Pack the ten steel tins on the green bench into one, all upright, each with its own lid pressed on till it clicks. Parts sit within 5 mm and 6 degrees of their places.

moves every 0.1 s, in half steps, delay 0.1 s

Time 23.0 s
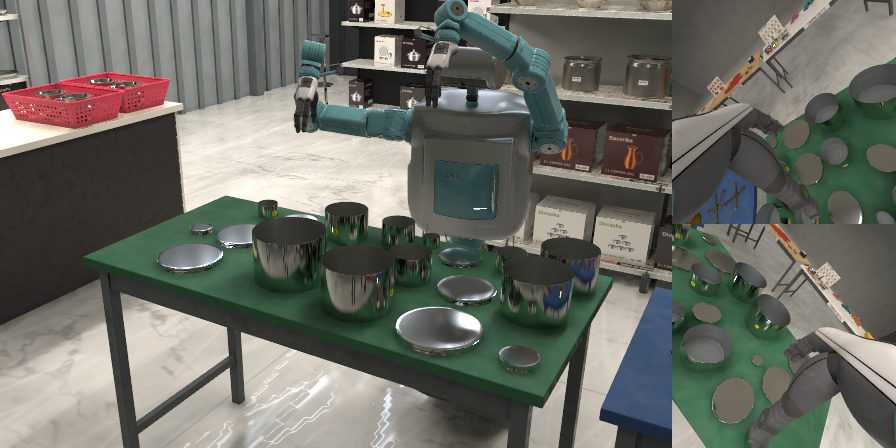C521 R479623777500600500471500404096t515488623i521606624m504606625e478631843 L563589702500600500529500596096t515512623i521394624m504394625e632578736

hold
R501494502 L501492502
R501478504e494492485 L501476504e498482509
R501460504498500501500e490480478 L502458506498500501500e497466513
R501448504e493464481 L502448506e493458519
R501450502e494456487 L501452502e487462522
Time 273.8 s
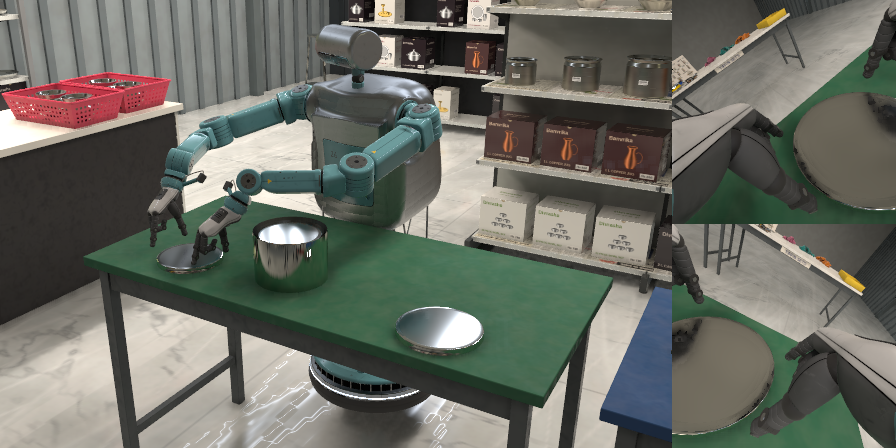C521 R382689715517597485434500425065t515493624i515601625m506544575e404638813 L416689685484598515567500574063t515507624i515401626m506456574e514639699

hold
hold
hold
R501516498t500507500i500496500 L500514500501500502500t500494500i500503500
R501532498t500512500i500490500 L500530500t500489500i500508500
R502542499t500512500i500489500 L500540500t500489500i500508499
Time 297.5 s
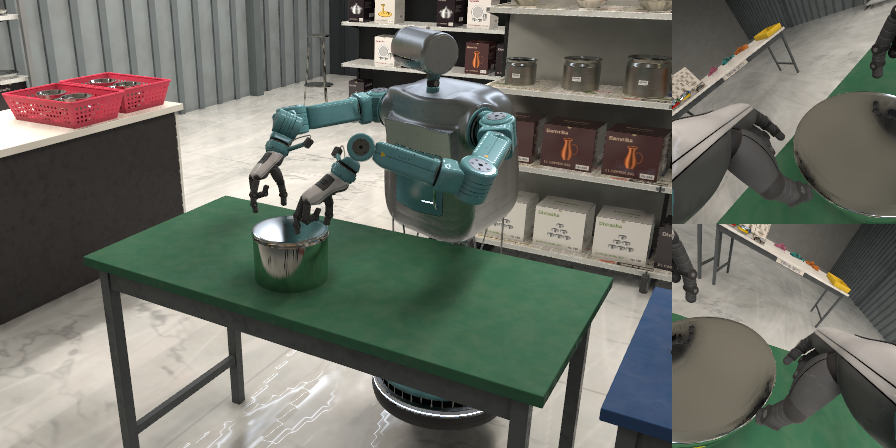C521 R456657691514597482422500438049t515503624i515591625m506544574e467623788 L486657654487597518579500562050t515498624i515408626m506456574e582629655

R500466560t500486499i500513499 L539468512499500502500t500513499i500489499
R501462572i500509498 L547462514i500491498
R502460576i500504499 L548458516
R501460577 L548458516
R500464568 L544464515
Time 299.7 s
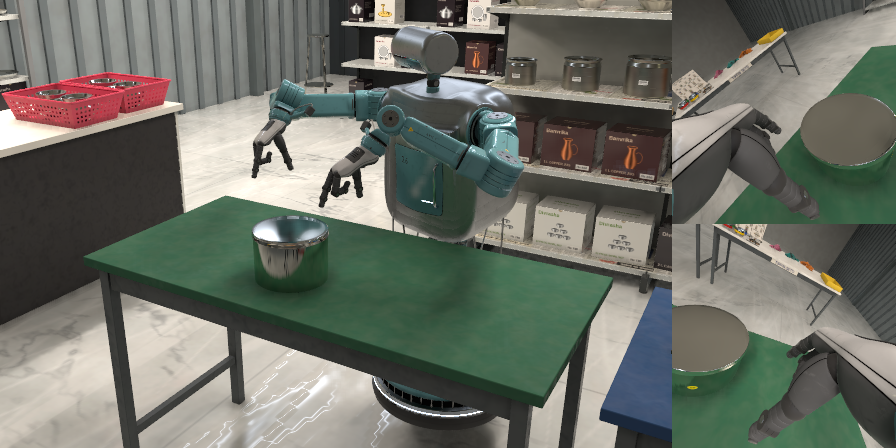C521 R456642719514597482421500438072t515488623i515606624m506544574e460617812 L503642659486597517579501562071t515512623i515394623m506456574e595624651

hold
hold
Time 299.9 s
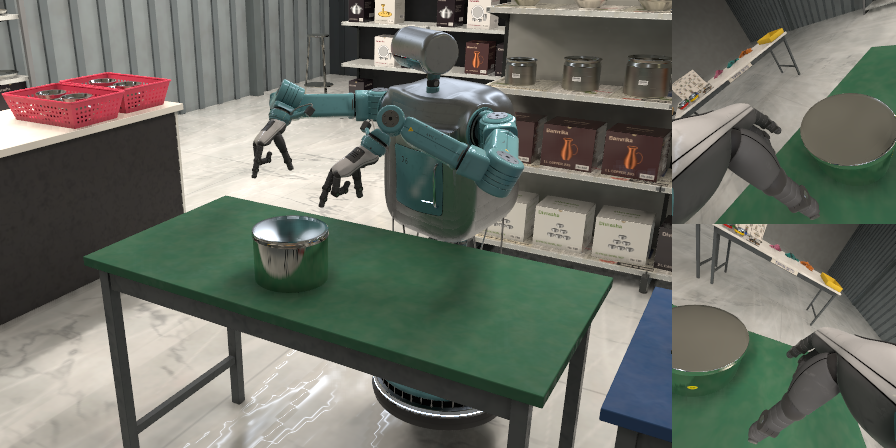C521 R456642719514597482421500438072t515488623i515606624m506544574e460617812 L503642659485597517579501562071t515512623i515394623m506456574e595624651

hold
hold
hold
hold
hold
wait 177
done
